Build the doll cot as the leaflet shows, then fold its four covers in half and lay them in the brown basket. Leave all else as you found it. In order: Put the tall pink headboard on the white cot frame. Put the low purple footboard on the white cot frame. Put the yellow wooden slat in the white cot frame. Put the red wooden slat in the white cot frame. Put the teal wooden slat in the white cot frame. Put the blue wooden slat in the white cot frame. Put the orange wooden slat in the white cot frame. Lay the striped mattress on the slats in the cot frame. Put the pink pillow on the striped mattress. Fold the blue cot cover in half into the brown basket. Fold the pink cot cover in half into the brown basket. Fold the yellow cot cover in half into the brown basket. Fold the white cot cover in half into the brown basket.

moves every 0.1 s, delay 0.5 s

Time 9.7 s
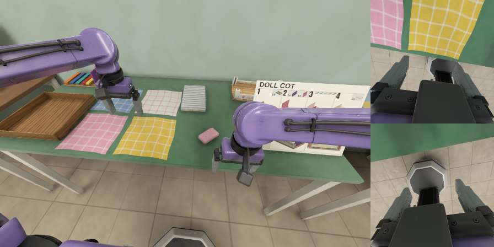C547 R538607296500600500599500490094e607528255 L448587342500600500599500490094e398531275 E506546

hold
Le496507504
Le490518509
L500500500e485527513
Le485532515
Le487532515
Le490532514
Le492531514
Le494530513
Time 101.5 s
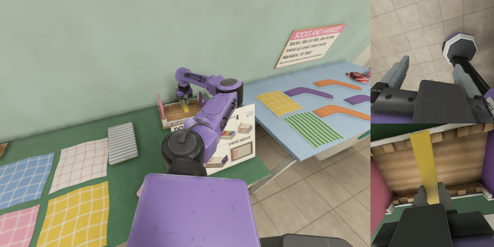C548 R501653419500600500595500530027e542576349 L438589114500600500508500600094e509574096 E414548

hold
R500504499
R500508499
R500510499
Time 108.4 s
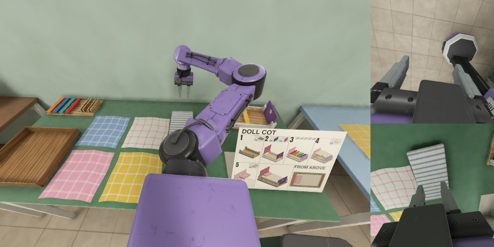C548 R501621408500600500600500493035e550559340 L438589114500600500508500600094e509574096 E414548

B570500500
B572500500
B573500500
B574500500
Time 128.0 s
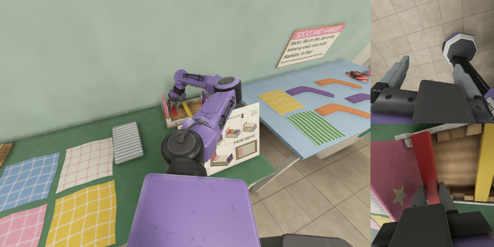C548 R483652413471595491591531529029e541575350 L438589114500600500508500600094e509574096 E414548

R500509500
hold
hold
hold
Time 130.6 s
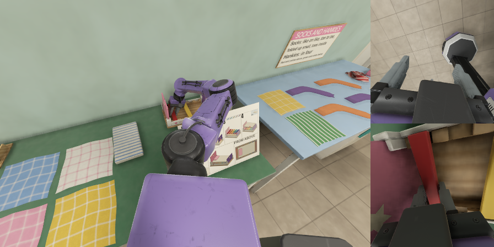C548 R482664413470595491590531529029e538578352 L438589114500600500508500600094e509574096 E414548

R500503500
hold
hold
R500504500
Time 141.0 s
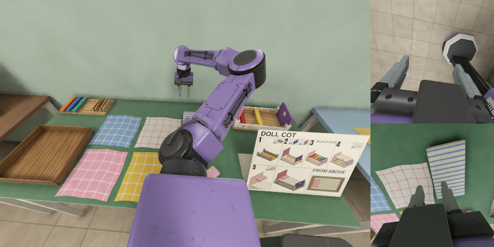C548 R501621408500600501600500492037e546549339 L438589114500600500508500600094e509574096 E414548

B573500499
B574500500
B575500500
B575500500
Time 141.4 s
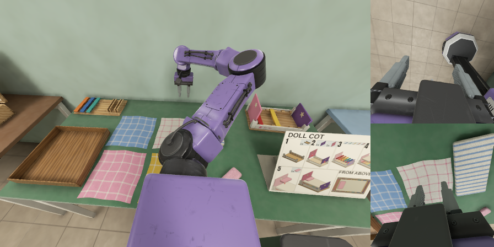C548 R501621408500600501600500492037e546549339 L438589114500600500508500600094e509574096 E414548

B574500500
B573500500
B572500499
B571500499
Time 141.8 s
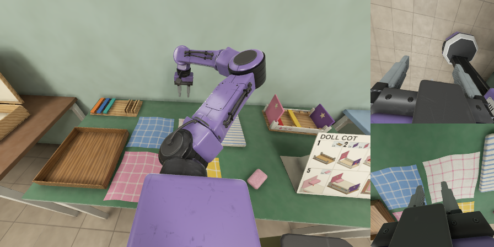C548 R501621408501600501600500492037e546549339 L438589114500600500508500600094e509574096 E414548

B568500500
B565500500
B562500500
B558500500
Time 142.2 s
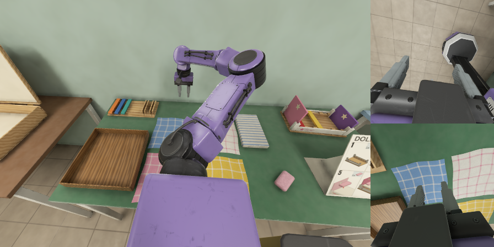C548 R501621408501600501600499492037e546549339 L438589114500600500508500600094e509574096 E414548

B554500500
B550500500
B545500499
B540500499
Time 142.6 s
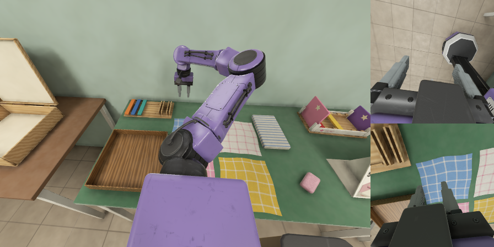C548 R501621408501600501600499492037e547549339 L438589114500600500508500600094e510574096 E414548

B535500500
B529500500
B523500500
B518500500
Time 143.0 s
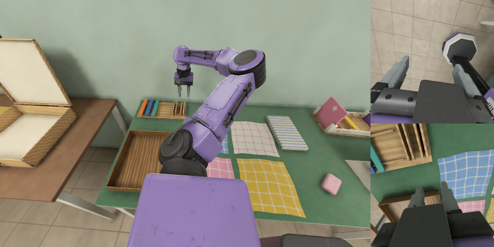C548 R501621408501600501600499492037e547549339 L438589114500600500508500600094e510574096 E414548

B512500500
hold
hold
hold
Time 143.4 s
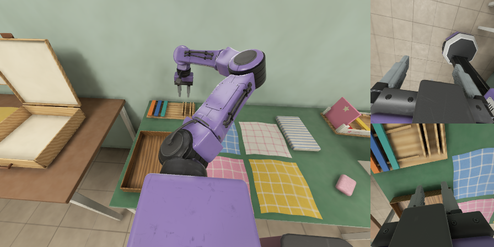C548 R501621408501600501600499492037e547549339 L438589114500600500508500600094e510574095 E414548

hold
hold
hold
hold
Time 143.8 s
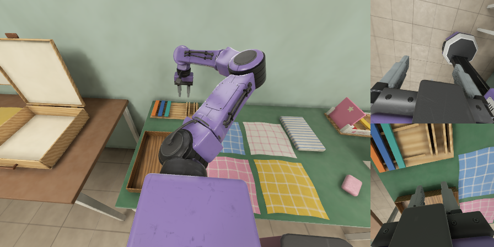C548 R501621408501600501600499492037e547549339 L438589114500600500508500600094e510574096 E414548

hold
R491511507500500500497
R481522514
R472531519
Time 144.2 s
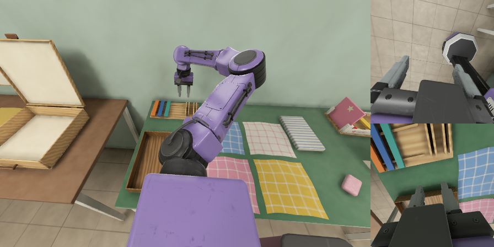C548 R501621408500600501600500492037e546549339 L438589114500600500508500600094e509574096 E414548

R471533521500499500500
R470533522
R471532521
R471532521
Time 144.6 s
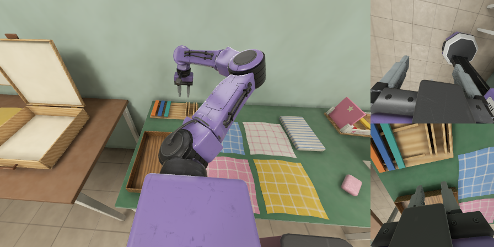C548 R500622409500600501600500492036e545550340 L438589114500600500508500600094e509574096 E414548

R471532521
R471532521
R471533521
R471532521
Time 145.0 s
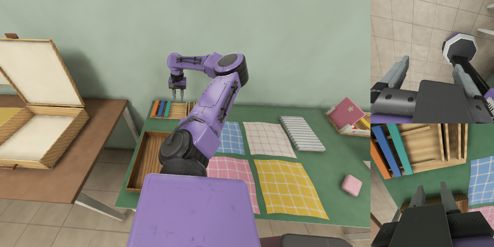C548 R491633415500600500600499492034e537556348 L438589114500600500508500600094e509574095 E414548

R472532520501499501500
R480531515
R490530508
R497529503
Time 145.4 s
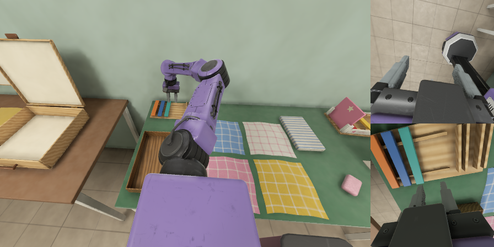C548 R481644423500600500600500493034e526564356 L438589114500600500508500600094e509574096 E414548

R500526501
R500518500
hold
R500503500
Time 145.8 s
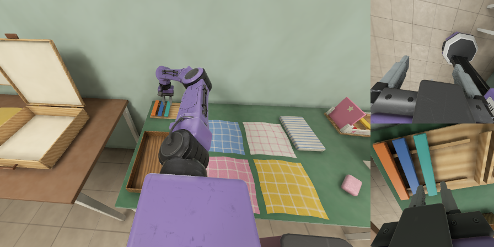C548 R472655429500600499600500493034e512573361 L438589114500600500508500600094e509574096 E414548

hold
hold
R500502500
R499504500500501500500
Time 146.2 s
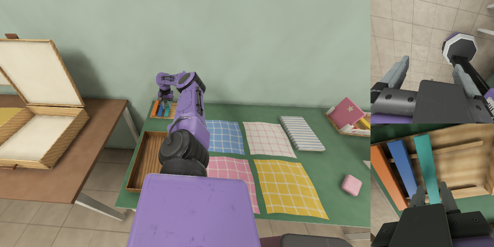C548 R471664430500600500600500493034e508577361 L438589114500600500508500600094e509574096 E414548

R499508500
R499510500
R500511500
R500510500
R500507500
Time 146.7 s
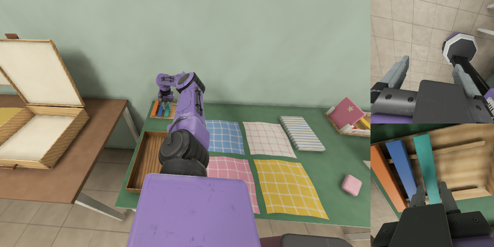C548 R471665430500600500600500493034e508577362 L438589114500600500508500600094e509574096 E414548

R500503500
hold
hold
R500500500500500500495
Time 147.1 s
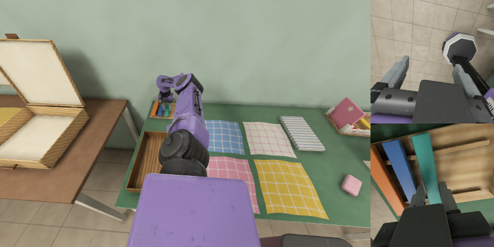C548 R471668430500600500600500493034e506579362 L438589114500600500508500600094e509574096 E414548

hold
R500500500500500500495
hold
R500500500500500500495
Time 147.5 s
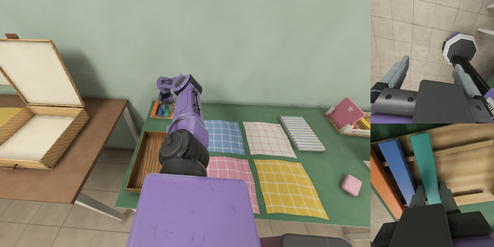C548 R471670430500600500600500493034e505579362 L438589114500600500508500600094e509574096 E414548

hold
R500500500500500500495
hold
hold
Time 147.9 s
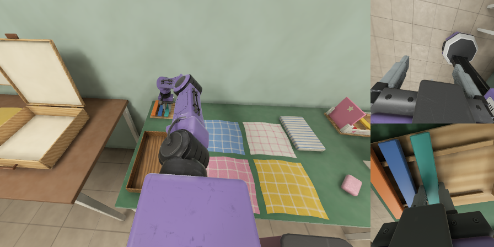C548 R471670430500600500600500493027e505579362 L438589114500600500508500600094e509574096 E414548

R500489500
R500478500
R500469500
R502466498
R510465493
R519465486
R526465481
R529464479
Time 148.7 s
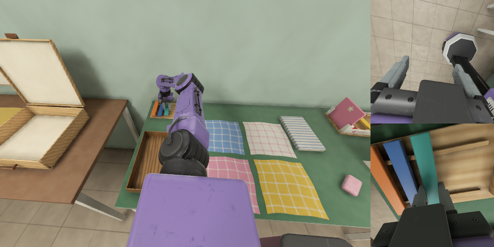C548 R471667430500600500600500493027e507578361 L438589114500600500508500600094e509574095 E414548

R529464479
R529464479
R528464479498500499500
R529464479
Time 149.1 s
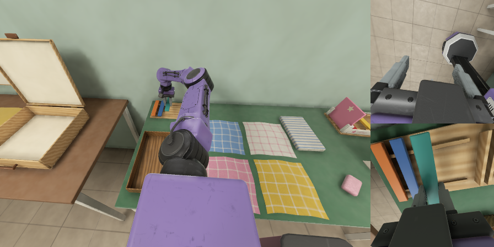C548 R475654427500600501600500493027e515572360 L438589114500600500508500600094e509574095 E414548

R529464479
R529464478
R529464478
R527466480
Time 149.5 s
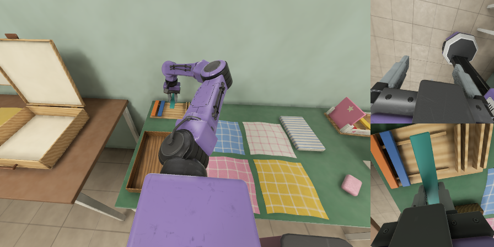C548 R485642420500600501600501493027e529563355 L438589114500600500508500600094e509574096 E414548

R519476486
R510487493
hold
hold
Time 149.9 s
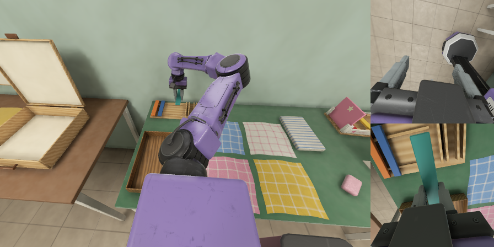C548 R494629413500600500600500493027e540555347 L438589114500600500508500600094e509574096 E414548

hold
hold
B499500500
B495500500
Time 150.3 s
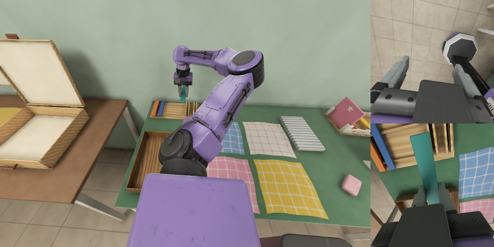C548 R500621408500600500600500493027e545550340 L438589114500600500508500600094e509574096 E414548

B489500500
B483500500
B478500500
B472500501
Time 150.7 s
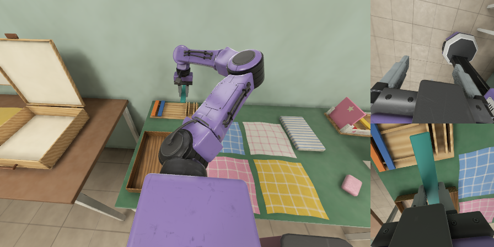C548 R501621408500600499600500493027e546550340 L438589114500600500508500600094e509574096 E414548

B467500501
B462500501
B457500501
B452500501
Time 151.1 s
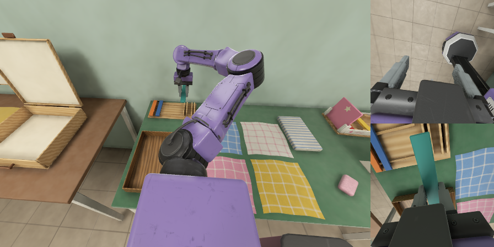C548 R501621408501600499600499492027e545550340 L438589114500600500508500600094e509574096 E414548

B447500501
B443500501
B440500501
B437500501
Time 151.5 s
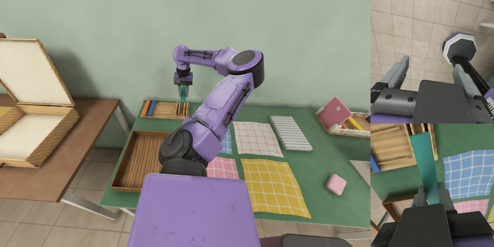C548 R501621408501600499600499492027e544550340 L438589114500600500508500600094e507574096 E414548

B434500501
B431500501
B429500501
B427500501
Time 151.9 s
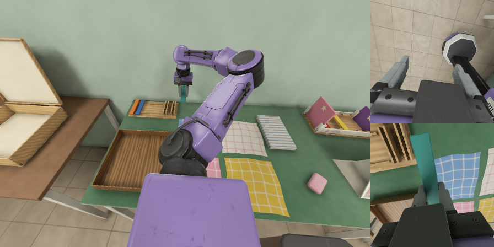C548 R501621408500600499600500492027e543550340 L438589114500600500508500600094e506574096 E414548

B426500501
B425500502
B425500502
B425500501
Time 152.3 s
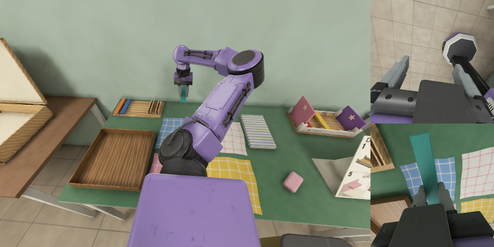C548 R501621408500600499600500492027e546550340 L438589114500600500508500600094e510574096 E414548

B425500501
B426500501
B428500502
B430500501
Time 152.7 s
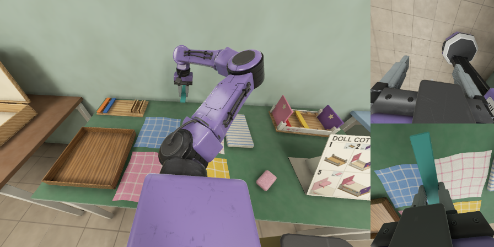C548 R501621408500600499600500493027e542550340 L438589114500600500508500600094e505574096 E414548

B432500501
B434500501
B438500502
B441500501
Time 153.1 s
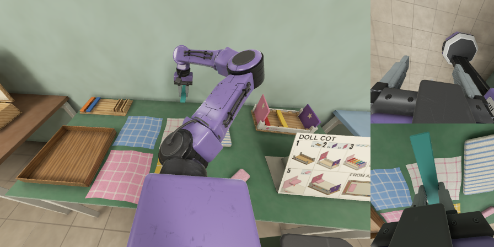C548 R500621408500600499600500493027e542550340 L438589114500600500508500600094e505574096 E414548

B445500501
B449500501
B454500501
B459500501
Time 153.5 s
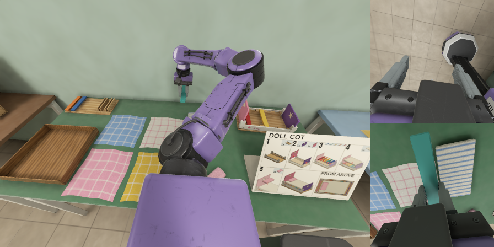C548 R500621408500600499600500493027e545550340 L438589114500600500508500600094e509574096 E414548

B464500500
B469500500
B474500500
B479500501
